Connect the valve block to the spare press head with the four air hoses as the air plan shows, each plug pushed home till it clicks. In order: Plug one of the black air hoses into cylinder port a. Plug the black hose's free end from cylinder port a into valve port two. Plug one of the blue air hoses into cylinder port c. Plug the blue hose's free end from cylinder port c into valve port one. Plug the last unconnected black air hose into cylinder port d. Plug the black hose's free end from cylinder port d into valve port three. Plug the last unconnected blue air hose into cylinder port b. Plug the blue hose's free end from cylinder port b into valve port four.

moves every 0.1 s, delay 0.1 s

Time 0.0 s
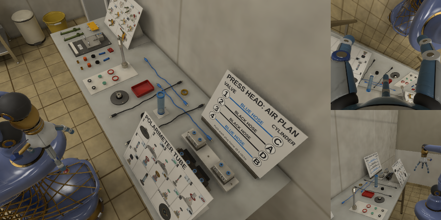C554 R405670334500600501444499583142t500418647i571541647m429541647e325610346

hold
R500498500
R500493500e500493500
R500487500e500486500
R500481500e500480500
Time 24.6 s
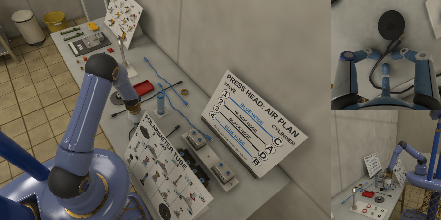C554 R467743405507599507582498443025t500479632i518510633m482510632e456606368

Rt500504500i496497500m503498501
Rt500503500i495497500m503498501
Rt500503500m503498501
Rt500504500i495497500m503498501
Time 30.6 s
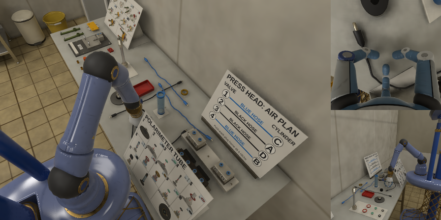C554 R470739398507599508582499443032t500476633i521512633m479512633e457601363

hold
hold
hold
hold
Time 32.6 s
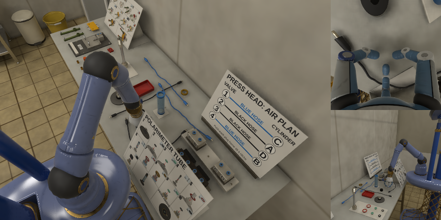C554 R470739398507599508583499444032t500476633i521512633m479512633e457601363

R485490501500472500500t500505498i495497497m505497497
R485495502500472500500t500501500i500499500m501499500
R485498503500472500500
R486500502500472500500
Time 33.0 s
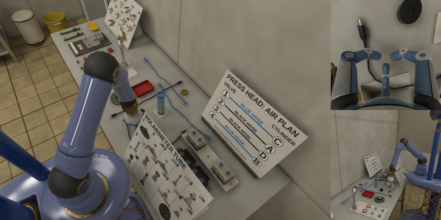C554 R463735399504599510598498482025t500479632i518510632m482510632e459599360

R486501502500472501500
R485501502500472501500
R485500502500473500500
R486500502500475500500
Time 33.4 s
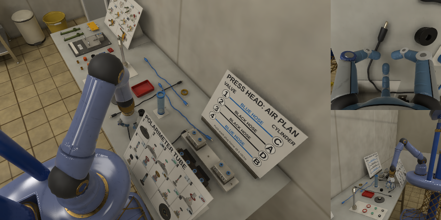C554 R457736400499599510597499523027t500478632i519511633m482511633e462599359

R492501501500484501500
hold
hold
hold
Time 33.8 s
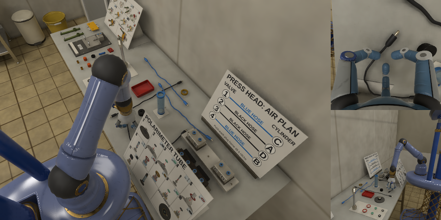C554 R454736400497599510591499542027t500478632i519511633m482511633e464601359

R499507499500502500500
R498513498500504500500
R498513499
R499510499
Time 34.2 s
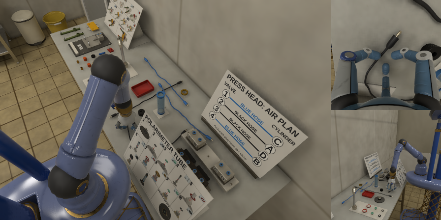C554 R453740400497599510592499539027t500478632i519511633m481511633e463602361

R500509499
R500508500
hold
hold
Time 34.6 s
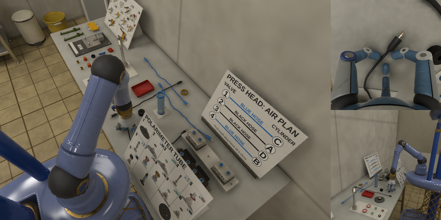C554 R453743399497599510592499538027t500478632i519511633m482510631e461605364

Rt500502500i497499500m501500502
Rt500504500i495498500m503498501
hold
Rt500504501i495497500m503498502
R500502500t500503501i496497500m502498502
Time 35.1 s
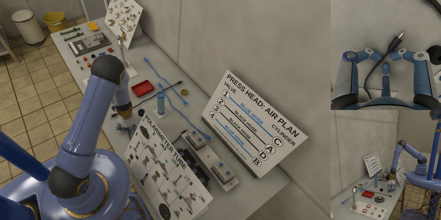C554 R453743399497600510592499538019t500482632i515509633m485509631e461605364

Rt500503501i496497500m502498502
Rt500504500i495497499m503498501
R500500501m503498501
R500496501t500504500m503498501
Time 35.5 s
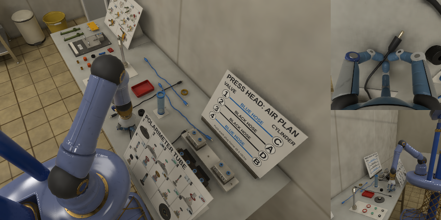C554 R453743399497599510592499538010t500486632i511506633m489506631e461605364

R500491500t500502499i495497497m503499499
R500485500t500508494i487493490m510494492e504490489
R500480500t500513490i481489484m517491485e506487485
R500477499t500510493i485491488m513492490e506485483
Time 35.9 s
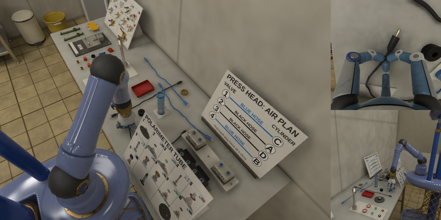C554 R453738400497599510592499538006t500488632i509505632m491505631e462602362

R500479500t500506497i491495494m506496496e505487485
R501483500t500504498i493497496m503497498e504490488
R501491500500500500500t500503498i494497496m502498498e503495493
R500496500i494497496m502498498
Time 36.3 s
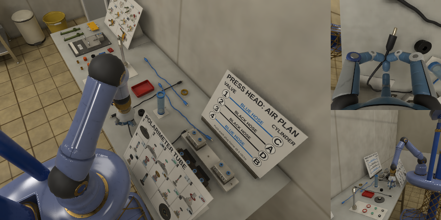C554 R453730400497599510592499538005t500488632i509505633m493505631e463597356

Rt500503498
R500500500m502498499
Ri495497497
hold
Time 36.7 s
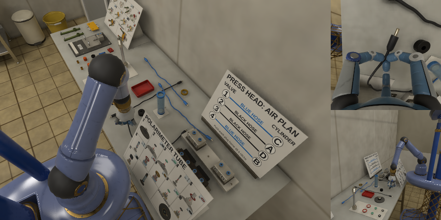C554 R453730400497599510592499538005t500488632i509505633m493506631e464596355

hold
hold
R506478503m501498499
R513457506t500503499
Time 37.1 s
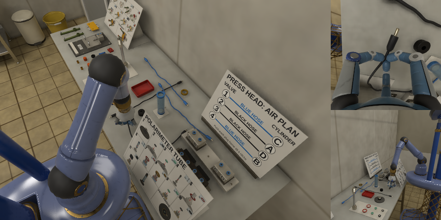C554 R453729400497599510592499538005t500488632i509505633m493506631e464596355

R516448506
R516449506t500504498i494496496m502497498
R517449505t500505497m503497497
R518448504i493496495m504496497
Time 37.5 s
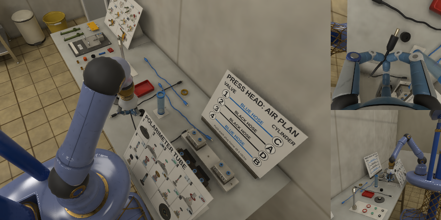C554 R460708402497599510592498538005t500488633i509505633m492506631e466588341

R519449503t500506497e498487473
R520450502i492495494m505496496e497489476
R521450501e495490479
R520450501i493495495m504496497
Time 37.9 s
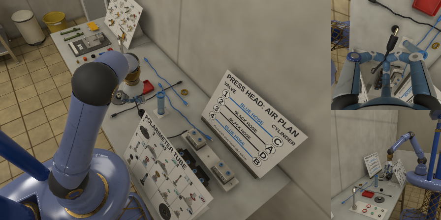C554 R468686404497599510592499538005t500488633i508505633m493506631e465581330

R521450500t500505497
R522451498
R525453493
R527456489i494496496m503497498
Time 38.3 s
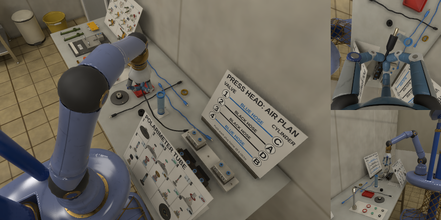C554 R477666403497599510592499538005t500488633i508505633m493506632e461578323

R530459484t500504498
R532461480499501500500
R533461478
R532462478499502500500i495497497
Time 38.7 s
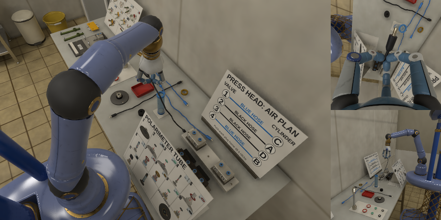C554 R490649397497599510593499538005t500488633i508505633m493506632e459576317

R532463478500503500500m502497498
R533464477500503500500t500504498
R532468474499502500500i496497497
R531473471499502500500e511503492
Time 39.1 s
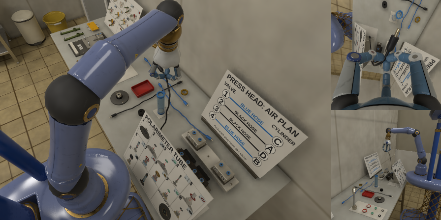C554 R504633387497599511594499535005t500488633i508505633m493506632e459575314

R531480467499503500500m501497498
R531487462499503501500t500503498i496497498
R530493458499503500500i497497498
R529496456499503500500
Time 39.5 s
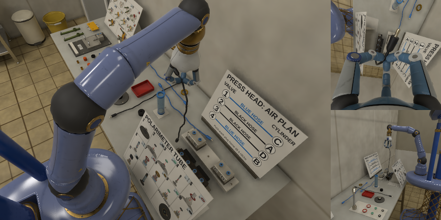C554 R517625373497599510595500531005t500488633i508505633m493506632e463576310

R528497454
R529499454500502500500
R529499455499503500500
R529498454499503500500
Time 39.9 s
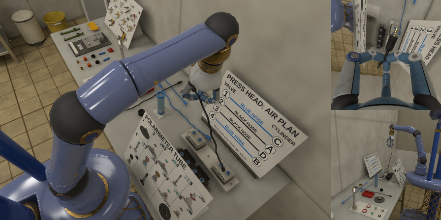C554 R530624354497599511596500528005t500488633i508505633m493506632e464576305

R528498455499503500500
R528499455
R528499455
R528499455500501500500e521513485
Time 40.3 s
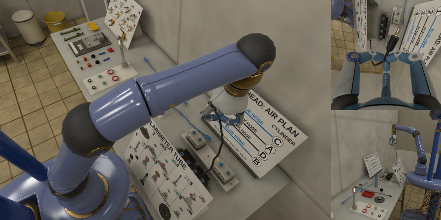C554 R542624335497599510597501525005t500487633i508505633m493506632e470579300

R526503460e521513486
R521510470e516511489
R512524490498500499500
R504537508496500498500
